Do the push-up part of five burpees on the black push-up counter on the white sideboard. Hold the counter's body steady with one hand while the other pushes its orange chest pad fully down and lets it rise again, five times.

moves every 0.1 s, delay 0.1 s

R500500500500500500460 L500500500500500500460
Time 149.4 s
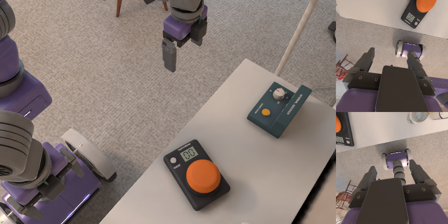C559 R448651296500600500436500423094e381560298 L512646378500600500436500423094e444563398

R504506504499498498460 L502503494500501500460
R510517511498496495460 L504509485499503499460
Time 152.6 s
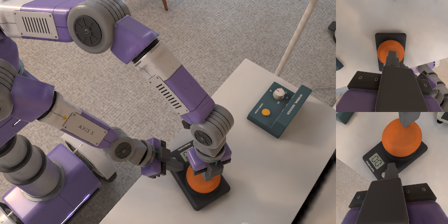C559 R511716331567574500501500400000e419618335 L528699319504599487406500465000e470607365

R500507500 L500503501
hold
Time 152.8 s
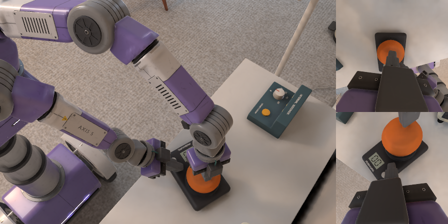C559 R511716331568574500501500400000e419619335 L527699319505599487406500465000e471607365

hold
hold
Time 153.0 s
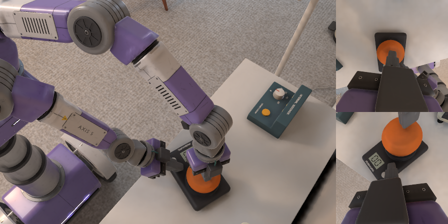C559 R511716331568574500501500400000e419619335 L528700319505599487406500465000e471608365

L501502499
L501510499
L501519500
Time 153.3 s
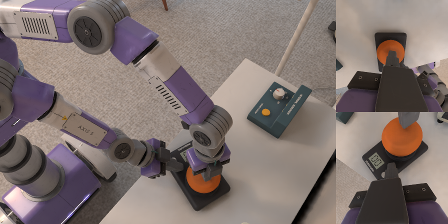C559 R511716331568574500501500400000e419619335 L528700319505599487406500465000e471608365

L501521500
L501518500
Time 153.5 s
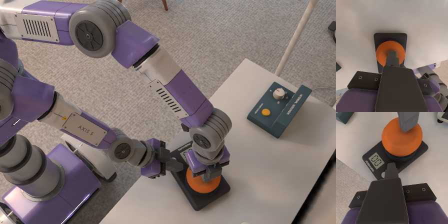C559 R511716331568574500501500400000e419619335 L527703319505599487406500465000e471610365

L501516500
L501514500
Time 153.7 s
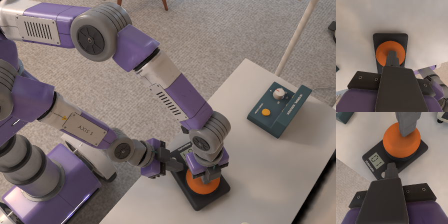C559 R511716331568574500501500400000e419619335 L527706319505599487406500465000e471612364

L501514500
L501513500
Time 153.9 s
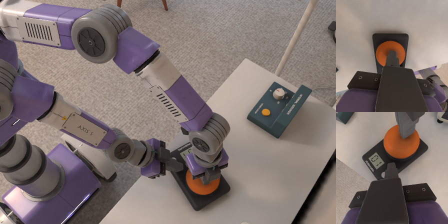C559 R511716331568573500501500400000e419619335 L527707319505599487406500465000e471613364

L501505500
L501494500
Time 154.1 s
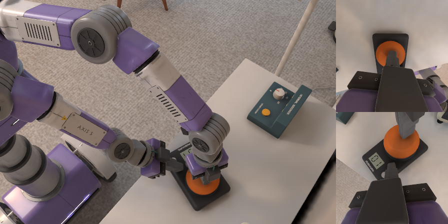C559 R511716331568573500501500400000e419619335 L527707319505599487406500465000e471614364

L501486500
L501485500
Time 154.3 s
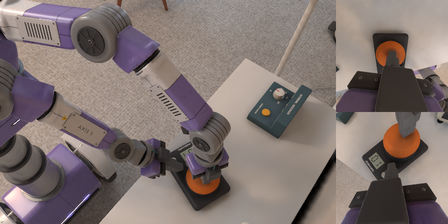C559 R511716331568574500501500400000e419619335 L527705319505599487406500465000e471612364

L501499500
L502513500
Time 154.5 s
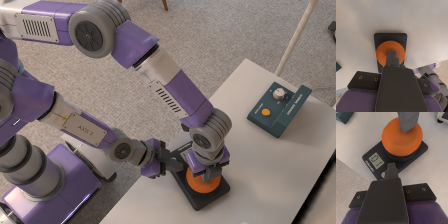C559 R511716331568574500501500400000e419619335 L527701319505599487406500465000e471609365

L501519500
L502516500
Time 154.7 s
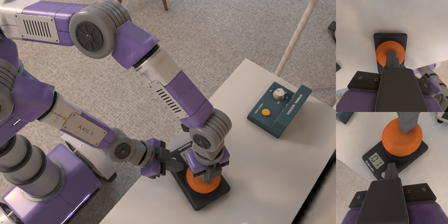C559 R511716331568574500501500400000e419619335 L527704319504599487406499465000e471611365

L502515500
L502515500
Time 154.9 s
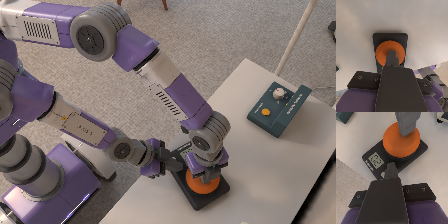C559 R511716331568574500501500400000e419619335 L527706319505599487406500465000e471612364

L502514500
L502513500
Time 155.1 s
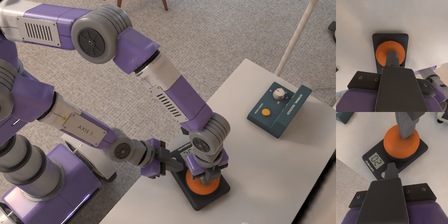C559 R511716331568573500501500400000e419619335 L527707319505599487406500465000e471613364

L502505500
L502494500
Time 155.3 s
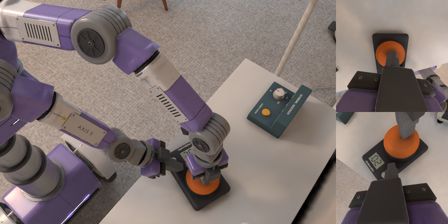C559 R511716331568573500501500400000e420619335 L527707319505599487406500465000e471614364

L502486500
L502485500
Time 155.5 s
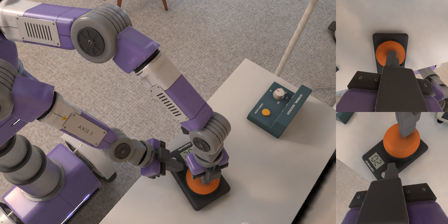C559 R511716331568574500501500400000e419619335 L527705319504599487406499465000e471612364

L502499500
L501512500
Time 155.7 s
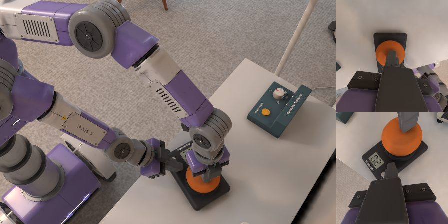C559 R511716331568574500501500400000e419619335 L528702319504599487406500465000e471609365

L500518500
L501517500
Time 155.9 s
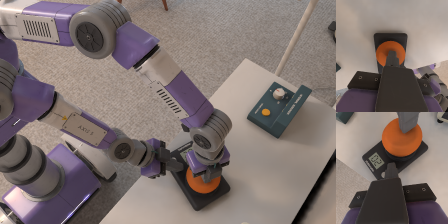C559 R511716331568574500501500400000e419619335 L528703319505599487406500465000e471611365

L501516500
L501514500
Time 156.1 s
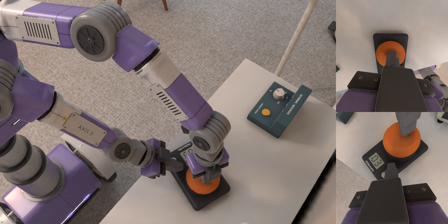C559 R511716331568574500501500400000e419619335 L528706319505599487406500465000e471612364

L501514500
L501513500
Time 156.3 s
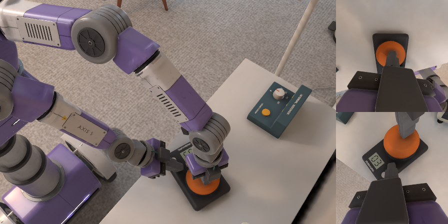C559 R511716331568573500501500400000e419619335 L528707319505599487406500465000e471613364

L501505500
L501494500
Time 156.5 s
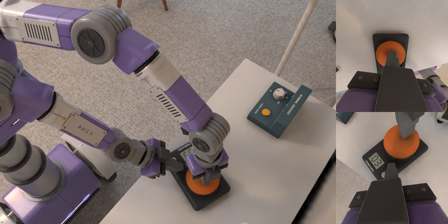C559 R511716331568573500501500400000e419619335 L528707319505599487406500465000e471614364

L501486500
L501485500
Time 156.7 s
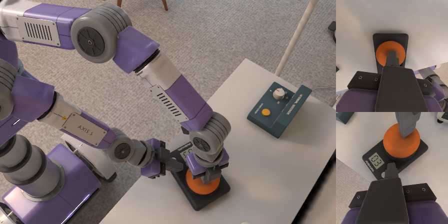C559 R511716331568574500501500400000e419619335 L528705319505599487406500465000e471612364

L501499500
L501512500
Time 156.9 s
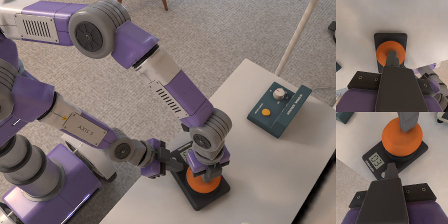C559 R511716331568574500501500400000e419619335 L527702319505599487406500465000e471609365

L501519500
L501517500
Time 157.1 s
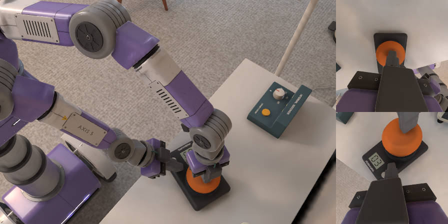C559 R511716331568574500501500400000e419619335 L528703319505599487406500465000e471611365

L501515500
L501514500
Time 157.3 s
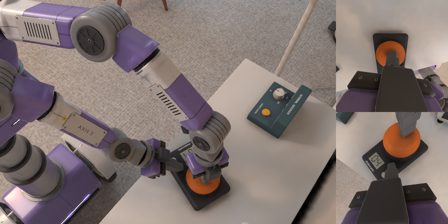C559 R511716331568574500501500400000e419619335 L528706319505599487406500465000e471612364

L501514500500500500500
L501513500
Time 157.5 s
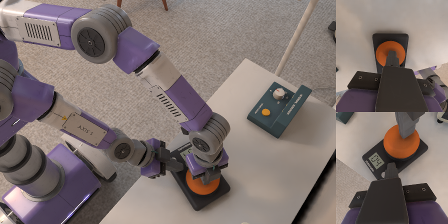C559 R511716331568574500501500400000e419619335 L528707319505599487406500465000e471613364

L501505500
L501494500
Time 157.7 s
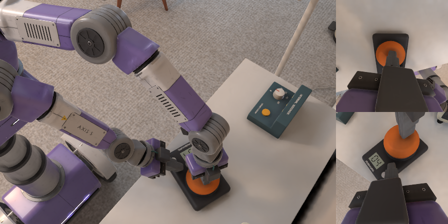C559 R511716331568573500501500400000e419619335 L528707319505599487406500465000e471613364

L501486500
L501485500
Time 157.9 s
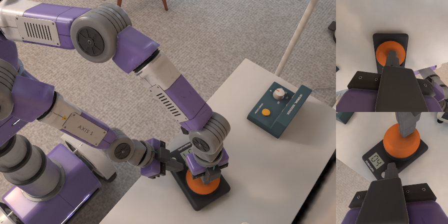C559 R511716331568574500501500400000e419619335 L528705319505599487406500465000e471611364

L501499500
L502512500
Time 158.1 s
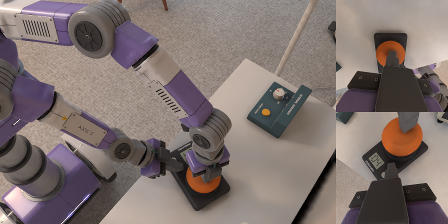C559 R511716331568574500501500400000e419619335 L527702319505599487406500465000e471609365

L501518500
L502517500
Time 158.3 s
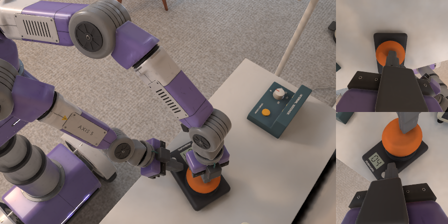C559 R511716331568574500501500400000e419619335 L527704319505599487406500465000e471610364

L502516500
L502514500
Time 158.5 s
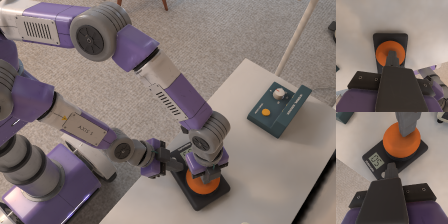C559 R511716331568574500501500400000e419619335 L527706319505599487406500465000e471612364

L502513500
L502513500
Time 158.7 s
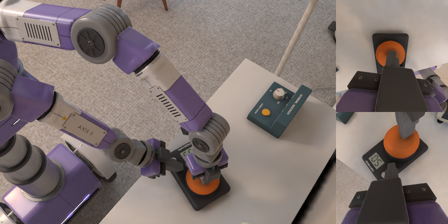C559 R511716331568573500501500400000e419619335 L527707319505599487406500465000e471613364

L502505500
L502494500
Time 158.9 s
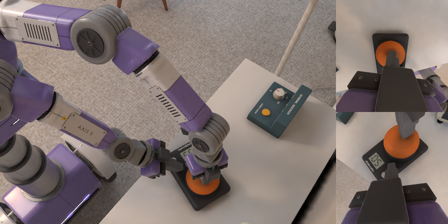C559 R511716331568573500501500400000e419619335 L527707319505599487406500465000e471613364

L502484500
L502481500
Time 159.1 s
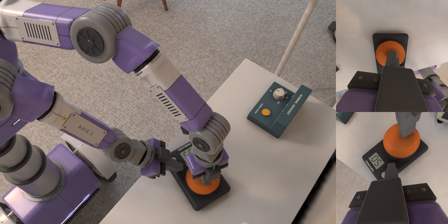C559 R511716331568574500501500400000e419619335 L527705319505599487406500465000e471612364

L502487500
hold
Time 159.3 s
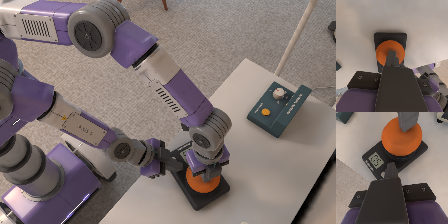C559 R511716331568574500501500400000e419619335 L528701319505599487406500465000e471609365

hold
hold
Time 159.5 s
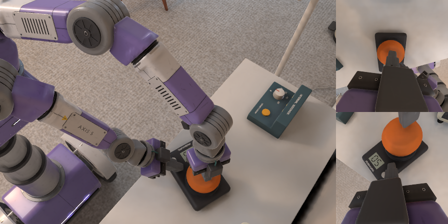C559 R511716331568574500501500400000e419619335 L528699319505599487406500465000e470608365

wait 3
L502501500
hold
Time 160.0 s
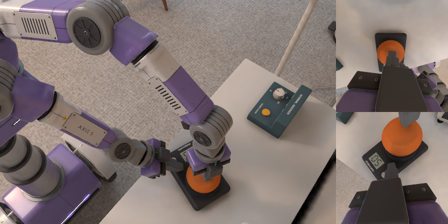C559 R511716331568574500501500400000e419619335 L528699319505599487406500465000e470607365

hold
hold
R493494499 L501488504500500500540
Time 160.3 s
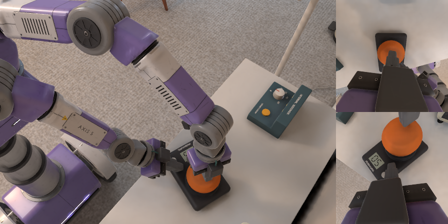C559 R511716331568574500501500400000e419619335 L528699319505599487406500465000e470608365

R485479499500500501540 L500475508500500500540
R476465500500500500540 L499464515500500500540
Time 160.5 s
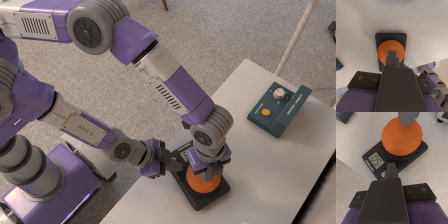C559 R509716330567574500501500400000e419617336 L528698319505599487406500465000e470606366

R465463501500500500540e483453521 L496461521500500500540
R459465500500500500540e479455524 L497461527500500500540
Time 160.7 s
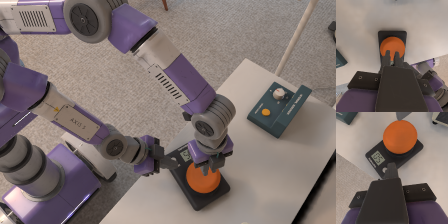C559 R505708330567574500501500400000e417608339 L528690322505599487406500465020e469600368

R458469499500500500540e477460521 L497465528500500500540
R462476499500500500540e479468515 L498471525500500501540
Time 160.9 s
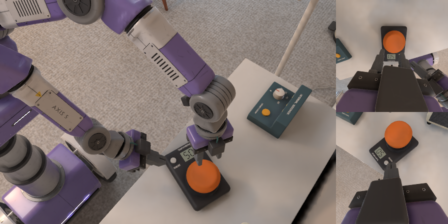C559 R496700331567574501501500400009e412598344 L527682328505599487406500465049e467593373

R470483499500500501540e484477510 L498478520500500501531
R483491499500500501540e491487506 L499488512
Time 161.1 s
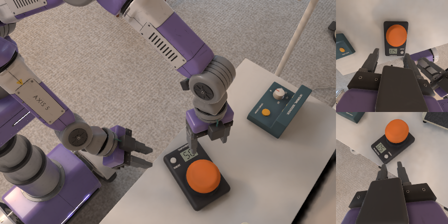C559 R488695330567574501501500400037e408591348 L527675333505599487406500465078e465588378

R495497500500500500540e497496502
R500501500500500500528
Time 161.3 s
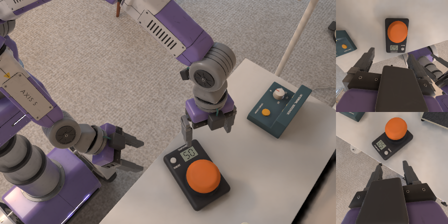C559 R483692330567574501501500400066e406588349 L526672337505599487406500465094e464585380

hold
hold
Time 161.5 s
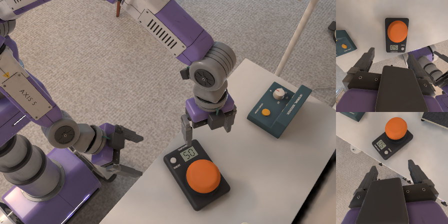C559 R483693330567574501501500400094e405588349 L527672337505599487406500465094e464585380

hold
L499500500
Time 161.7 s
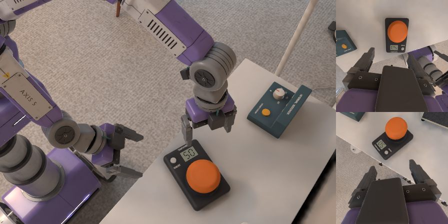C559 R483693330567574501501500400094e405588349 L526672336505599487406500465094e464585380

hold
hold
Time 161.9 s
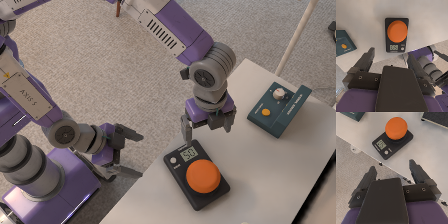C559 R483693330567574501501500400094e405588349 L526672337505599487406500465094e464585380

hold
hold
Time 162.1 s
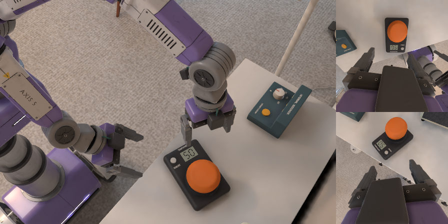C559 R483693330567574501501500400094e405588349 L526672336505599487406500465094e464585380

hold
hold
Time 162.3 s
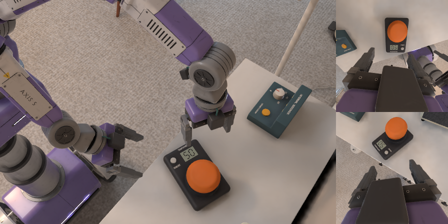C559 R483693330567574501501500400094e405588349 L526672336505599487406500465094e464585380

hold
hold
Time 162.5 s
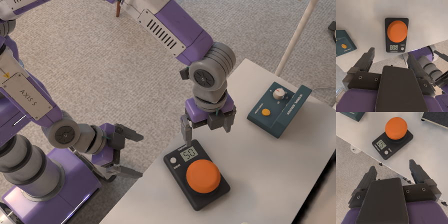C559 R483693330567574501501500400094e405588349 L526672336505599487406500465094e464585380

hold
hold
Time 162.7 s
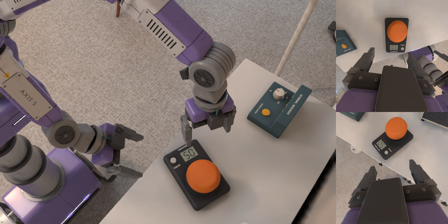C559 R483693330567574501501500400094e405588349 L526672336505599487406500465094e464585380

done
